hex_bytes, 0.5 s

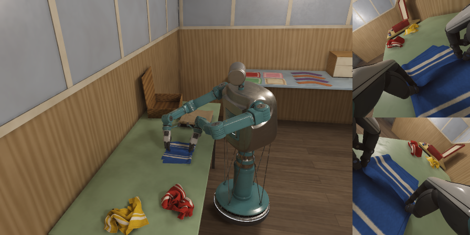R -89 1018 1611, 3 100 -1, -19 0 -98, 0, tips 12 37 124, 18 47 124, 6 44 64. L 68 1016 1581, -24 97 5, 19 0 98, 0, tips 16 -37 125, 17 -51 125, 6 -45 63. Base. Camera 1040, -1 43 90, 100 3 0

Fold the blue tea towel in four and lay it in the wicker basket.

800800800800800800CF67ED6778607C99AF8678017FF854800800800800800800FFF800800800800800800800800800800800800
